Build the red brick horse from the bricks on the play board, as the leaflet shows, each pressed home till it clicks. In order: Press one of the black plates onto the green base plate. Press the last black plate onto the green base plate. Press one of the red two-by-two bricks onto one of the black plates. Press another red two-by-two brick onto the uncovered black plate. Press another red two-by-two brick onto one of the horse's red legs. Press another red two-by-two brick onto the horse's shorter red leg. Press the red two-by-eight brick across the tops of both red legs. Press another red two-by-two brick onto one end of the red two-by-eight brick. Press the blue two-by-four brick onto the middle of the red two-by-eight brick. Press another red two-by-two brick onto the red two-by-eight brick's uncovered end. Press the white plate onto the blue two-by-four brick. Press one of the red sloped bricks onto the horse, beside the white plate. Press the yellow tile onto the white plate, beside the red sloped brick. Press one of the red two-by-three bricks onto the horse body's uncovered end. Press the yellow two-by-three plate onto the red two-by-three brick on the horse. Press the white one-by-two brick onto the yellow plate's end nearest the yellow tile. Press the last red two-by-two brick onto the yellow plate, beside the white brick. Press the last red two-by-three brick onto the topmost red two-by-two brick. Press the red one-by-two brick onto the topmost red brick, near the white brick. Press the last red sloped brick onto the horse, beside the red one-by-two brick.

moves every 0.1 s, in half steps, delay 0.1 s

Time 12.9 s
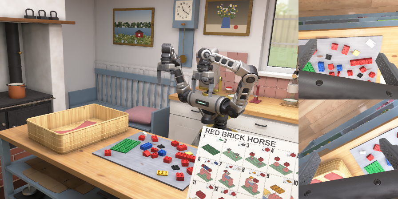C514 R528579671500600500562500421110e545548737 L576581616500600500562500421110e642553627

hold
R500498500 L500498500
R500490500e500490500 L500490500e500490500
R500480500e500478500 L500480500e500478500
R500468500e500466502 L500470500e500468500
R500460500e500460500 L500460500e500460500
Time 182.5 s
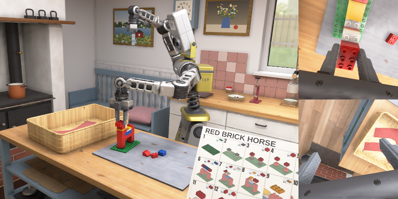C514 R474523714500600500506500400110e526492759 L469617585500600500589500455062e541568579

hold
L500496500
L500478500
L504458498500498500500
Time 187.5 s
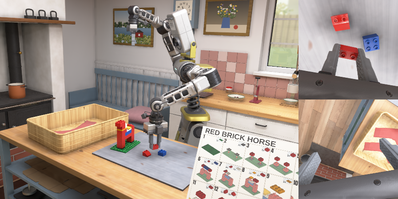C514 R474523714500600500506500400110e526492759 L513633564500600500590500544030e580550576

L500404500500536498500
L496406502500536498500
L478416512500536500500
L453434525500536500500
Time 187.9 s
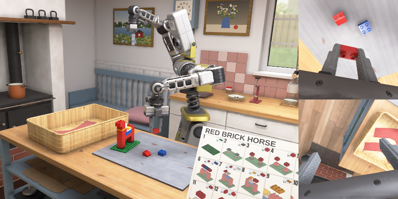C514 R475523714500600500506500400110e526492759 L513613564500600499598500519030e583549577

L431464537500536498500
L419488542500536500500
L413500546500536500500
L413500546500534500500
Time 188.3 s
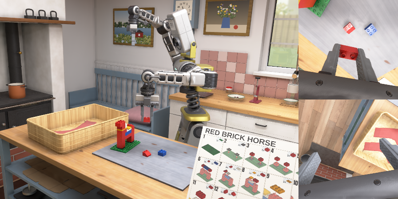C514 R474523714500600500506500400110e526492759 L498606572500600500600500492030e567557574

L413500548500534500500
L413502546500536502500e408534514
L421504542500534502500e416524518
L431506537500528500500e430518521
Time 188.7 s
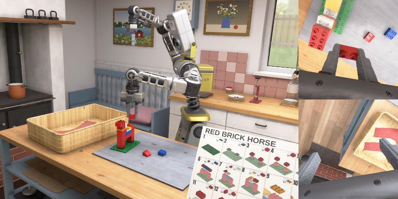C514 R474522714500600500506500400110e526492759 L479606582500600500594500466030e548565577

L453512525500518500500
L474518515
L490514506
hold
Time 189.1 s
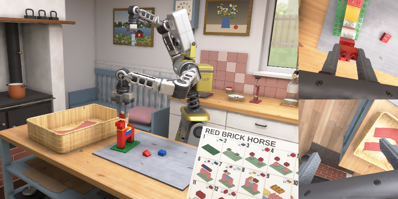C514 R474523714500600500506500400110e526491759 L470609587500600500590500456030e541568579

hold
hold
L500506504484500500500
L498510506472500497500
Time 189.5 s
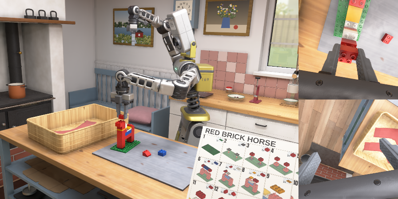C514 R475523714500600500506500400110e526491759 L470609587500600496590498456030e540568579

L498508506478500498500
L498506500
L500504496
L502502496
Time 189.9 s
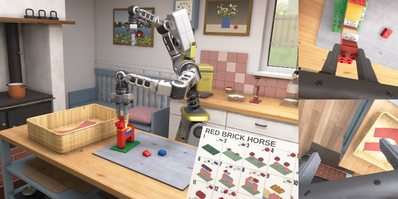C514 R475523714500600500506500400110e526491759 L470611587501599486590493457030e539569580

L502502496
L502502494
L502502496508500502500
L500502498518500502500
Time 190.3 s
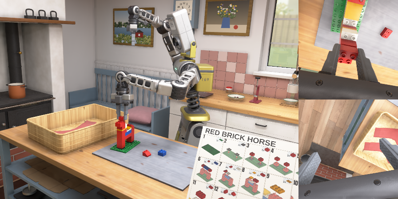C514 R474523714500600500506500400110e526491759 L470611587501599488590494456030e540568579

L500502498520500500500
L500504500516500500500
L500510500
L500516500
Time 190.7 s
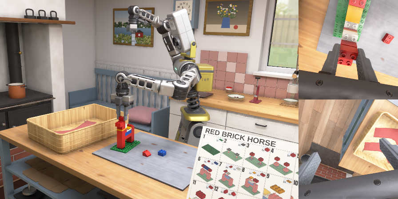C514 R475523714500600500506500400110e526491759 L470611587500600500590500456030e541568579

L500516500500500498500
hold
L500508500
L500504500500502500500
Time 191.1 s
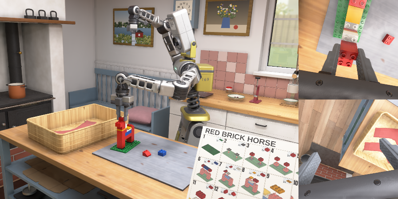C514 R475523714500600500506500400110e526491759 L470612587500600500590500456030e541569579

hold
hold
L500500500500500500500
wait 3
L500500500500500500534
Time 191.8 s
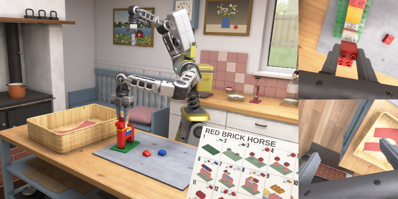C514 R474523714500600500506500400110e526492759 L470612587500600500590500456030e541569579

hold
hold
hold
hold
L500482500
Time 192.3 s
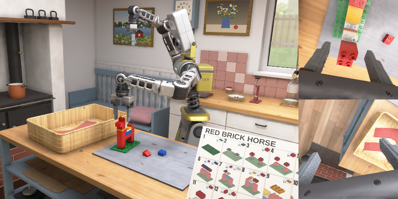C514 R474523714500600500506500400110e526492759 L470611587500600500590500456064e541569579

L500462500
L512454494500490500500
L530462487500478500500
L542476479500470500500
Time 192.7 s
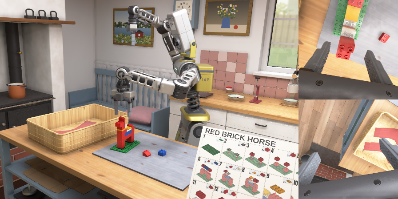C514 R474523714500600500506500400110e526492759 L473604585500600500593500463064e543566578

L547490475500466500500
L547498475500464500500
L547504475500464500500
L544514477500462500500
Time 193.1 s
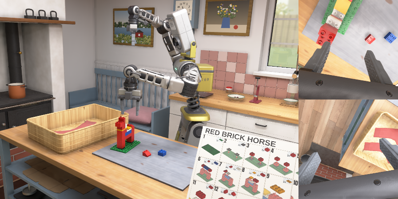C514 R474523714500600500506500400110e526492759 L483603580500600500599500488064e554563575

L540522477500462500500
L536532481500464500500
L530540485500464500500
L526546487502464500500
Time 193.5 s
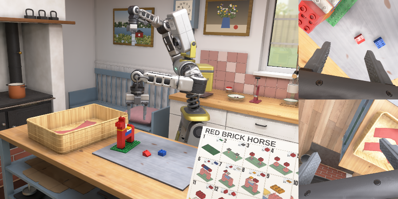C514 R475523714500600500506500400110e526492759 L491609576500600499599500516064e563559574

L522548486500464500500
L520548488500464500500
L520548490500464500500
L522546488500462500500
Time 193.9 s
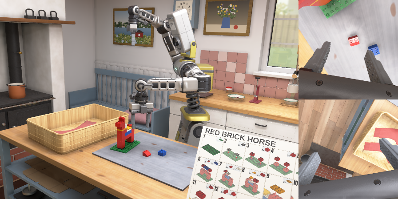C514 R474523714500600500506500400110e526492759 L496619573500600500591500542064e568557574

L522546488500464500500
L520548488500464500500
L520548490500464500500
L518548490500464500500
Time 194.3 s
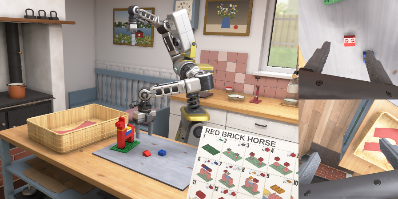C514 R474523714500600500506500400110e526491759 L500630571500600500576500566064e570556574

L516548490500464500500
L512546492500474500500
L506540496500486500500
L502524500
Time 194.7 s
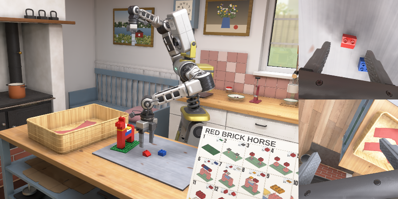C514 R475523714500600500506500400110e526491759 L503639569500600500561500579064e569557574

hold
hold
L500500500
hold
L500518500
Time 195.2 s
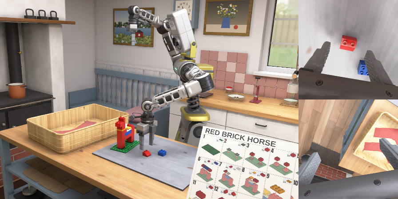C514 R474523714500600500506500400110e526491759 L503641570500600500561500579064e569557574

L500538500
L502546500
L500540500
L500524500
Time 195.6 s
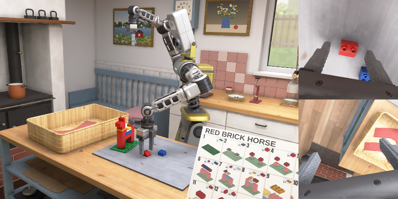C514 R474523714500600500506500400110e526491759 L503649569500600500561500579064e567560574

hold
L500500500
hold
L500500500500500500460
L500500500500500500460
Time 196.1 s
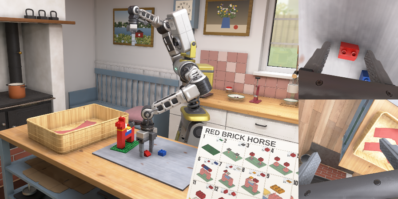C514 R474523714500600500506500400110e526491759 L503650570500600500561500579055e566561574

L500500500500500500460
L500500500500500500490
L500498500500500500490
L500482500500500500490
L498458500
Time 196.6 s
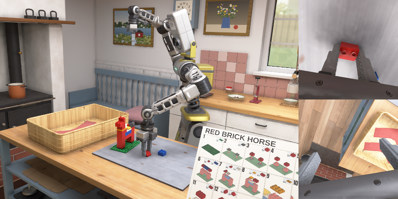C514 R474523714500600500506500400110e526492759 L503650570500600500561500579030e567560574

L494444502500510500500
L488442504500524500500
L482444508500532500500
L480446506500534500500
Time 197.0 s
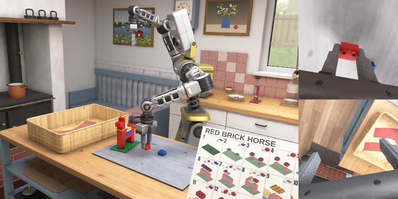C514 R475523714500600500506500400110e526492759 L501637570500600500572500569030e569557574

L480446506500536500500
L480448508500536500500
L480448508500536500500
L480448508500536498500
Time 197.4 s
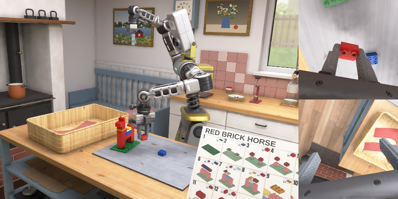C514 R475523714500600500506500400110e526492759 L497625572500600500588501548030e568557574

L478448508500536500500
L478448508500536500500
L480448506500536500500
L480448506500536500500
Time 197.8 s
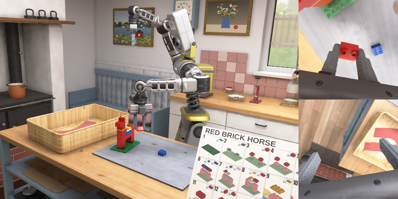C514 R475523714500600500506500400110e526491759 L492615573500600500597500525030e564559574

L476450508500536500500
L470454509500538498500
L462462513500538498500e454512503
L456472515500536500500e448514509
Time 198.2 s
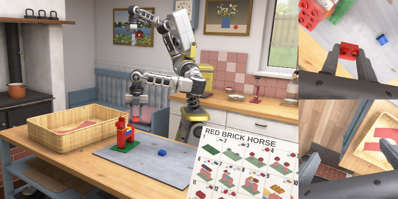C514 R475523714500600500506500400110e526492759 L487605575500600500600500498030e556562575

L450482517500536500500e444514511
L448496519500536500500e442518515
L446500519500536502500e442516517
L448504517500534500500e446514519
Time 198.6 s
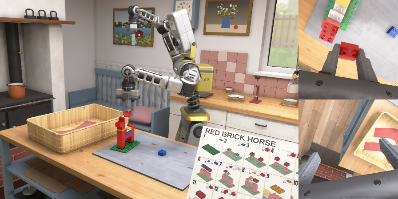C514 R474523714500600500506500400110e526491759 L476601579500600500596500471030e544566578

L458510513500526500500e460508515
L470518509498514502500
L484514504
L496508502500500500500
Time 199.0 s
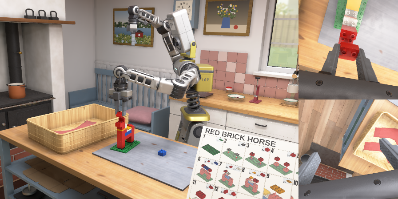C514 R474523714500600500506500400110e526492759 L468604581500600500590500456030e538567580

hold
hold
L500516500
L500532498500500498500
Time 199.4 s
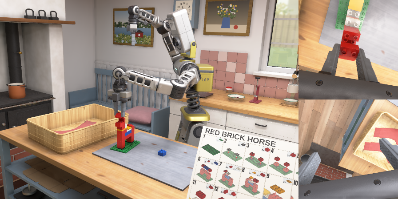C514 R474523714500600500506500400110e526492759 L468605581500600500590500456030e538568580

L498530498504500486500
L496516502508500476500
L496506504506500482500
L500504502
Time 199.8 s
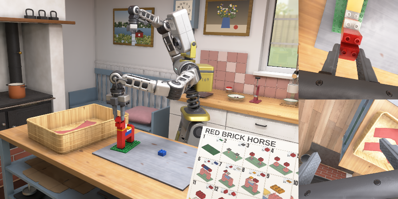C514 R474523714500600500506500400110e526492759 L467610581511599504589492456030e531569583

L504504500
L506502502
L506502502
L504502502500500502500
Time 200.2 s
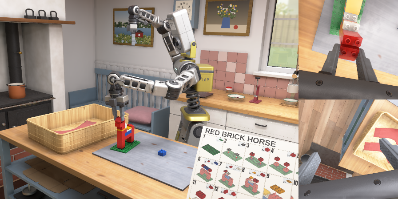C514 R475523714500600500506500400110e526492759 L468610582512599504589491456030e532569583

L504502502498500508500
L502502500496500514500
L502502500496500516500
L500504500496500514500
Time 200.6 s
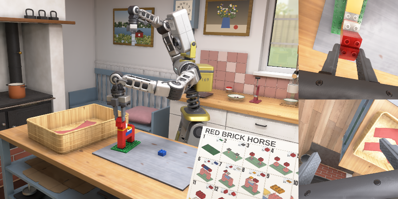C514 R475523714500600500506500400110e526492759 L468611582503600501590498456030e538569580

L500514498
L500522498500500500500
L500524498
L500518498
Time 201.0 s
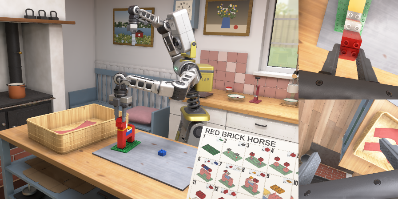C514 R475522715500600500506500400110e526492759 L468612582500600500590500456030e539569580

L498510498
L498504500500500500500
L498502500
hold
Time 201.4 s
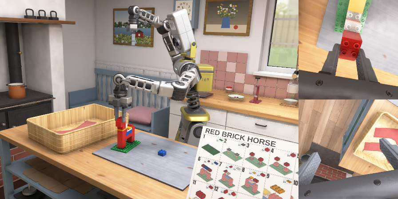C514 R475523714500600500506500400110e526492759 L468612582500600500590500456030e539570580

hold
L500502500500500500534
hold
hold
hold
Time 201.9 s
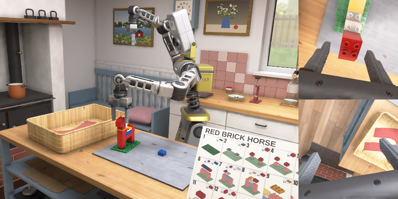C514 R474523714500600500506500400110e526492759 L468612582500600500590500456064e539570580

L500488500
L500468500
L498446500
L498432500
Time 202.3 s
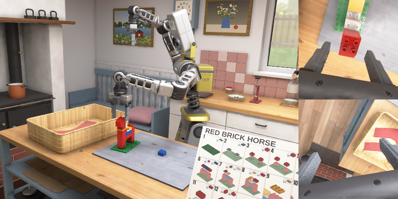C514 R474523714500600500506500400110e526492759 L468606582500600500590500456064e538568580

L500436500
L500450500
L500470500
L500488500
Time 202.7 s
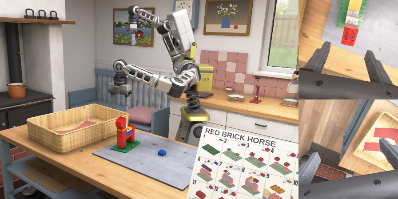C514 R475523714500600500506500400110e526492759 L468595582500600500590500456064e536565581

hold
hold
hold
hold
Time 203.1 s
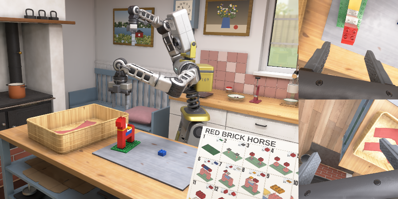C514 R475523714500600500506500400110e526492759 L468594582500600500590500456064e536565581

hold
hold
hold
hold
